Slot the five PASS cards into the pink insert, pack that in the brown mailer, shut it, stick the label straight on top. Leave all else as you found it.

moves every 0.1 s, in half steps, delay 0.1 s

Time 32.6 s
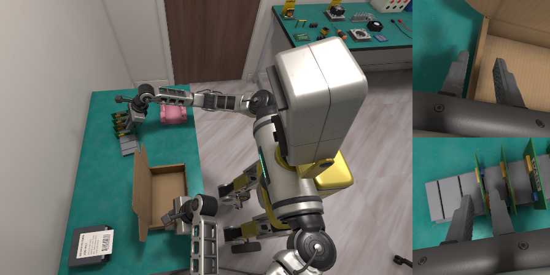C559 R415704382446582481467500594020e511683406 L472696278443582492486500599032e508649210

R500546500
R500538500
R500522500
hold
hold
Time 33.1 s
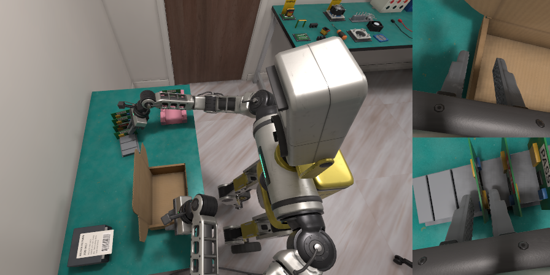C559 R415712382446582481466500594020e513686405 L471696278443582492486500599032e508649210

R500500500500500500480
hold
hold
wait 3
R500496500
R503478499
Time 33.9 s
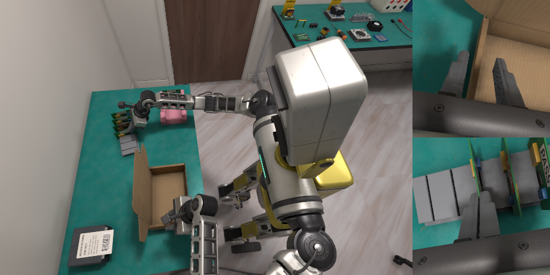C559 R415712382446582481467500594001e513686405 L472696278443582492486500599032e508649210

R510460504e498496506
R534456514500502500500
R561466527500504500500
R584474536501504498500
R594480543500506496500
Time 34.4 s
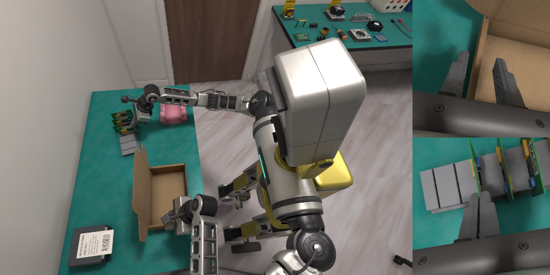C559 R424703386446582482468500595001e521685413 L471696278443582492486500599032e508649210

R592486553500508496500e579494550
R585490563500508496500e581492544
R576492574500508496500
R569492582500510496500
R566494587500510496500
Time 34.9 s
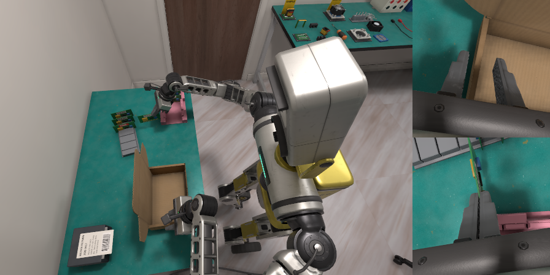C559 R446700403448584487475500597001e541682425 L471696278443582492486500599032e508649210

R566494587500510496500e567498514
R567500585500510496500e560508502
R565506581502510494500
R551510565502508497500
R537508547501506498500
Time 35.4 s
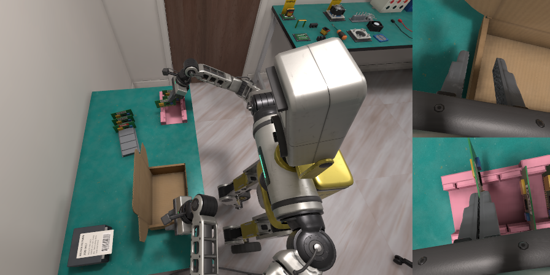C559 R464700425450586492484500599001e557683426 L472696278443582492486500599032e508649210

R519506526
R507502511
hold
R500500500501500498500
hold
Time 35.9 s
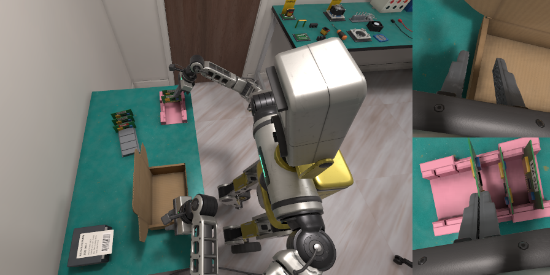C559 R467700429450586493486500599001e559684426 L471696278443582492486500599032e508649210

R500500500
R500502500
R500508500
R500518500
R500522500
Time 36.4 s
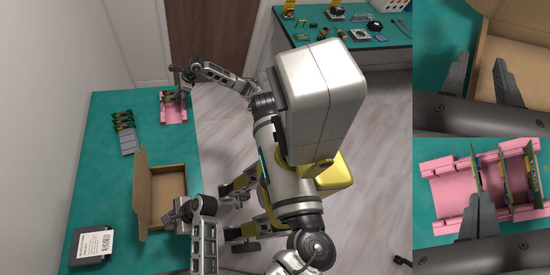C559 R467701429451587493486500599001e559684426 L471696278443582492486500599032e508649210

R498522499
R498518499499500502500
R497514498500500504500
R500516500498500511500
R504524500498500515500
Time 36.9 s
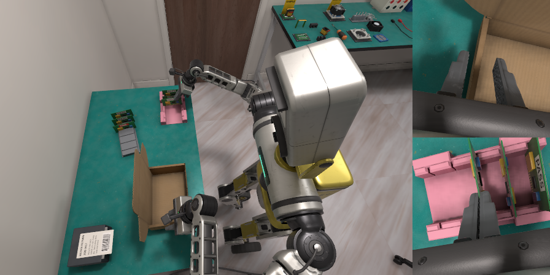C559 R466707429448585492486500599001e562687423 L471696278443582492486500599032e508649210

R506528502500500512500
R502528501
R500518500499500502500
hold
hold
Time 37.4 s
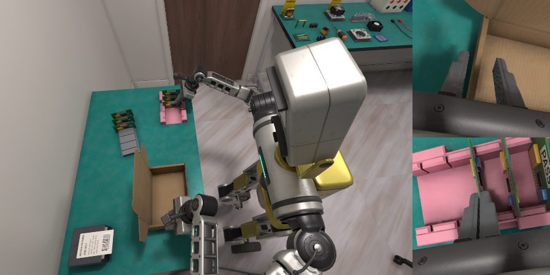C559 R467712429443582492486500599001e565691419 L471696278443582492486500599032e508649210

hold
hold
hold
hold
R498500499
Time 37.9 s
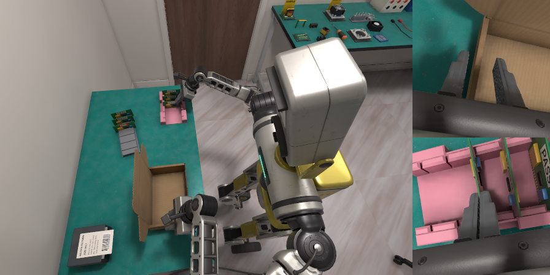C559 R467712429443582492486500599001e565691419 L472696278443582492486500599032e508649210

hold
hold
hold
R500500500500500500520
hold
hold
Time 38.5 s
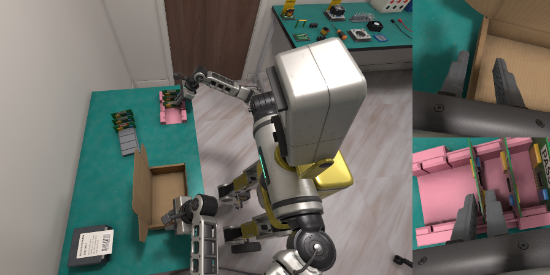C559 R467712429443582492486500599020e565691419 L472696278443582492486500599032e508649210

hold
R500492500
R498470499
R483452494500498500500
R448454481500496500500
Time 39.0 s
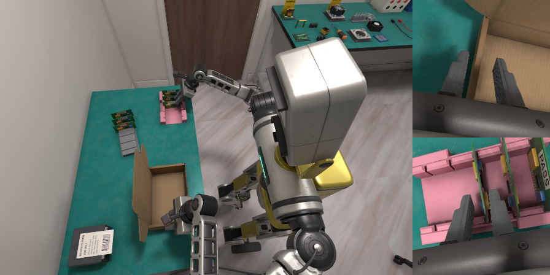C559 R466707428443582491485500599020e563689422 L472696278443582492486500599032e508649210

R415468470500492500500e418472524
R401486459500490500500e408474515
R400496453500490500500e407478505
R399500450500490500500e405484492
R399500450500490500500e401490477
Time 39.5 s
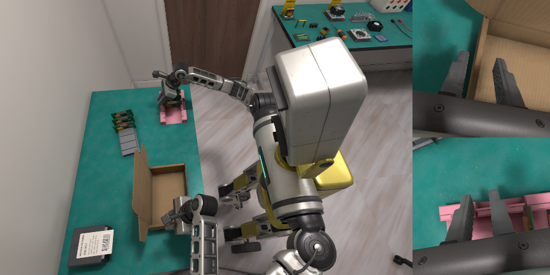C559 R441703417445582487477500597020e539682425 L472696278443582492486500599032e508649210

R397500449499490502500e400496463
R397500449501490503500e401496451
R398500448501490503500
R406500450500490500500
R424502459500492500500
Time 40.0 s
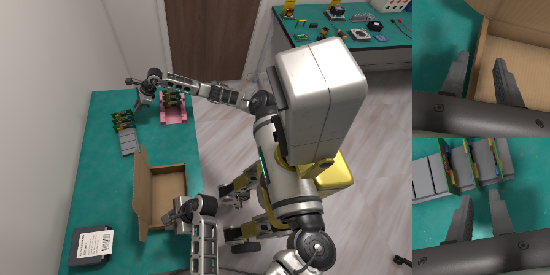C559 R415703405446582482468500595020e513679413 L471696278443582492486500599032e508649210

R447500471
R475500484501498503500
R492500495
hold
hold
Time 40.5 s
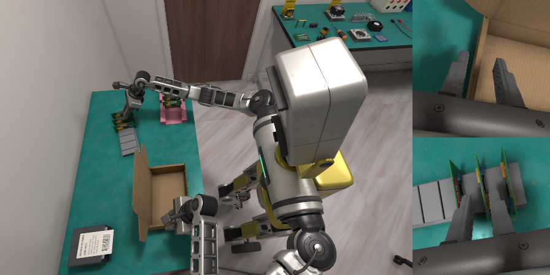C559 R408703401446582481466500594020e507677408 L472696278443582492486500599032e508649210

R500520500
R500540500
R500546500
R500536500
R500522500
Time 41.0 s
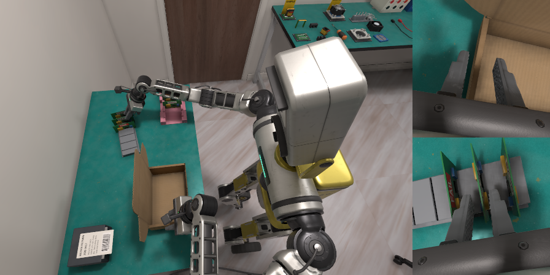C559 R408712401446582481466500594020e508679407 L472696278443582492486500599032e508649210

R500508500
hold
R500500500500500500479
hold
hold
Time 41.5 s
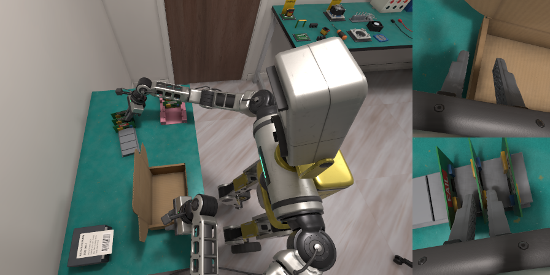C559 R408712401446582481466500594001e509680407 L472696278443582492486500599032e508649210

R500498500
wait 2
R500496500
R503476499
R511458502
R539456510499504497500e524502525
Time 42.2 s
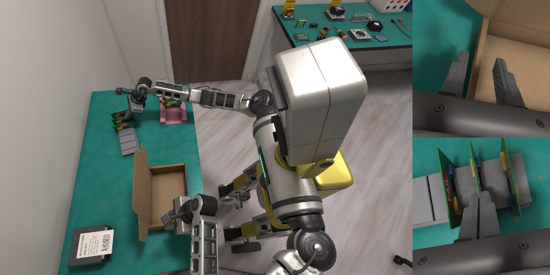C559 R408709401446582481466500594000e509678408 L471696278443582492486500599032e508649210

R570466520500506496500e553512540
R593476528500508496500e576514553
R604482530500510496500e588510556
R607488530500510496500e593502554
R607490530500510496500e595496548
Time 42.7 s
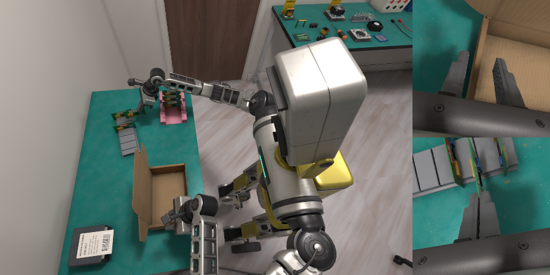C559 R429701407447583485473500596000e528681421 L472696278443582492486500599032e508649210

R608490531500510496500e596496539
R608492531502510494500e594500527
R606496531502510494500e592508511
R601502531502510494500e588518496
R586508526500508496500
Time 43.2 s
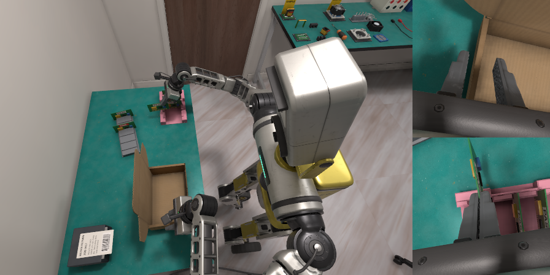C559 R457699415449586491482500598000e553682426 L471696278443582492486500599032e508649210

R561510520500506496500
R531508510
R511504505
hold
hold
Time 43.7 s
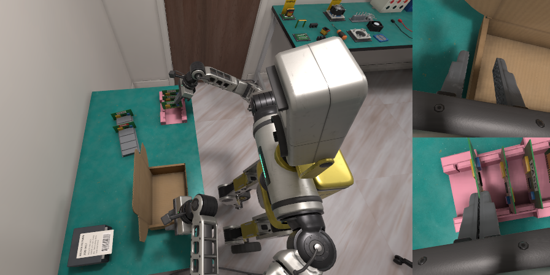C559 R468700419451587493486500599000e560685425 L471696278443582492486500599032e508649210

R498508499
R498518499
R500524500
R500524500
R498518499499500502500
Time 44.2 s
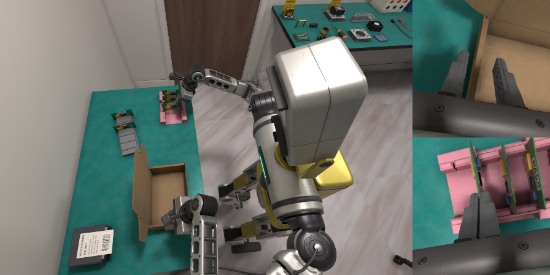C559 R468705419451587493486500599000e561686424 L472696278443582492486500599032e508649210

R496512500498500503500
R500516500498500511500
R504524500498500515500
R504530500500500512500
R502528501
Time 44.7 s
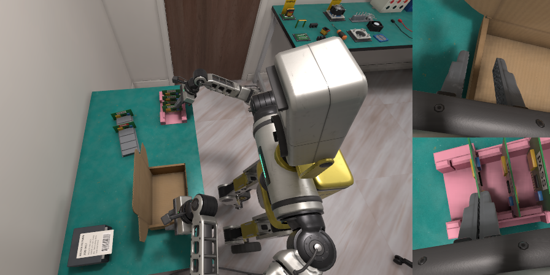C559 R468710419444582492486500599000e566691419 L472696278443582492486500599032e508649210

R500518500
hold
hold
hold
R502500501500500500520
hold
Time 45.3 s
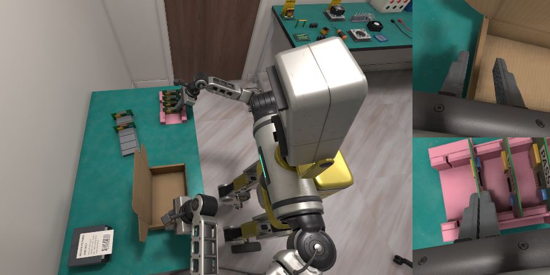C559 R468712419444582492486500599001e567691418 L471696278443582492486500599032e508649210

hold
hold
R498486499
R496462500
R472452496500498500500
